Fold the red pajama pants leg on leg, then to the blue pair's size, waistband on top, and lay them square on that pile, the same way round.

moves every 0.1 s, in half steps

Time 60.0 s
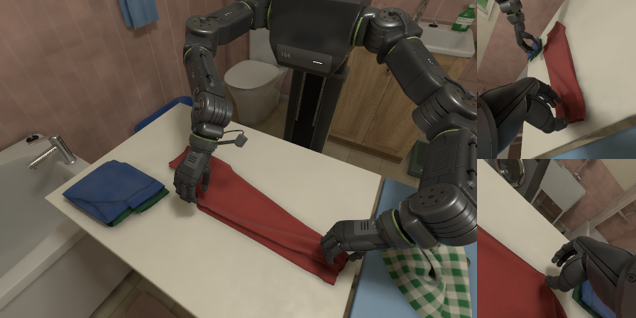C545 R475619338500600500447500415026t513520604i518558605m504559605r489559603l477561591e474561432 L551623303493599484593500463028t512481604i518440605m504441605r490440602l477438592e613578362

hold
R498494510500492500500t500496500i500504500m500504500r500504500l500504500 Lt500503500i500497500m500497500r500497500l500497500
R497492517500486500500 L500498503501498501500
R494488523499478499500
R491488528497474500500 L500498503504496502500
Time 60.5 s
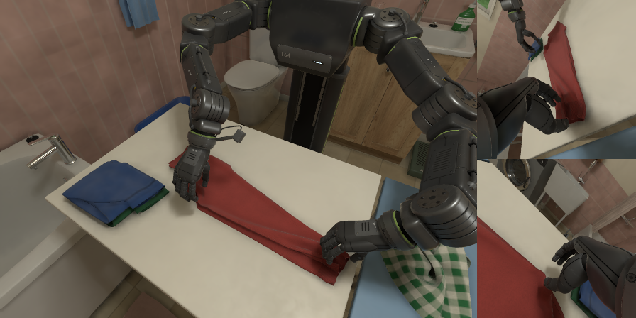C545 R475618340500600500454500411033t513517604i518562605m504563605r489563603l477564591e471561434 L552623302493599485593501464034t512484604i518437605m503438605r490437602l477436592e613578362

R489486532497470500500 L500498503506496500500
R488486537497466500500 L501498501506496500500
R488486539497462500500 L501498501506496500500
R484488544497458500500 L501498501506496500500
R483488546497456500500 L499498501507494502500
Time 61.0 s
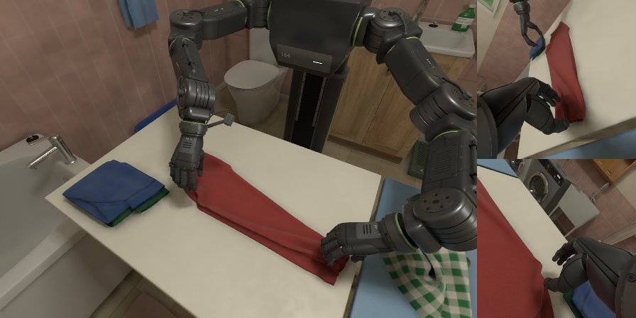C545 R473616346499600498475498403034t513516604i518562605m504563605r489563603l477565591e461560443 L552623302493599489594503466034t512484604i518437605m503438605r490437602l477436592e611578362

R481490549497454500500 L499500501507494502500
R479492550497452500500 L499500501507494502500
R476494553497450500500 L501502501507494502500
R476496556497448500500 L501502501507494502500
R475498557499448499500 L501504501507494502500
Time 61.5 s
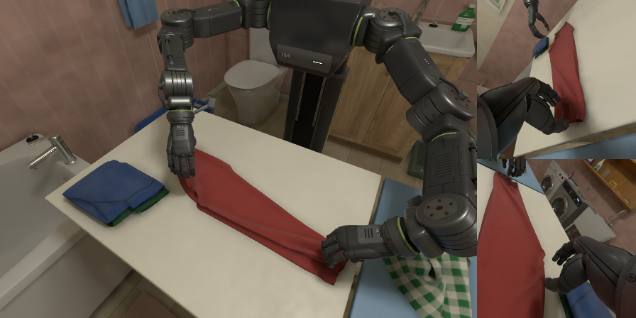C545 R468614356500600496508496400034t513516604i518562605m504563605r489563603l477565591e453562454 L552624302492599494595506471034t512484604i518437605m503438605r490437602l477436592e609578361

R475502557497448497500 L501504501508494500500
R475504557497448497500 L500504500508494500500
R473508559497450497500 L500504500508494500500
R473510559499450499500 L500504503507496502500
R473510556499452499500 L500504503507496502500
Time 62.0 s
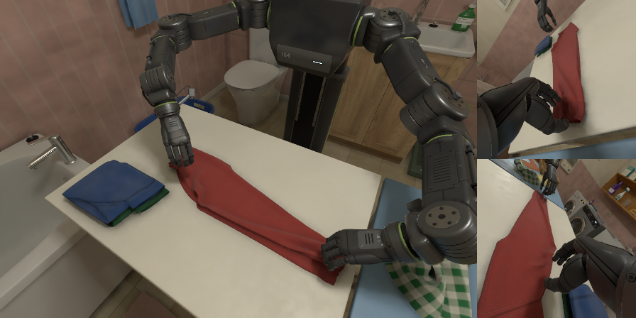C545 R463615367503600494541494409034t513516604i518562605m504563605r489563603l477565591e448567464 L552625302492600499596508475034t512484604i518437605m503438605r490437602l477436592e605578361

R476512553499454499500 L500506503
R476514550499458499500e495518515 L500508503
R478514549499460499500 L500512503
R479516545499464499500 L500516503500498500500
R479514542499468499500 L501518504
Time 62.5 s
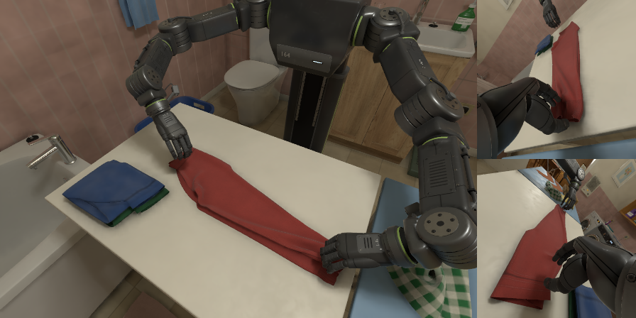C545 R458618376505600494566492425034t513516604i518562605m504563605r489563603l477565591e446571468 L551627301491600501597509476034t512484604i518437605m503438605r490437602l477436592e602578361

R482514536500472497500 L501518504
R485512531500476500500 L501516504
R491506522500482500500
hold
hold
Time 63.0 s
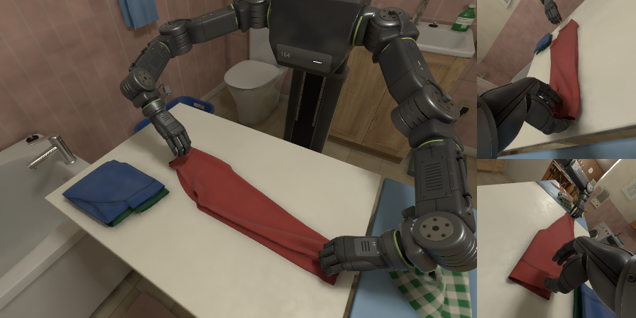C545 R456621382506600494577491437034t513516604i518562605m504563605r489563603l477565591e446573470 L551630301491600501597509477034t512484604i518437605m503438605r490437602l477436592e601579362

L501498504
R501500501
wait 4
R500500500 L503498506
hold
hold
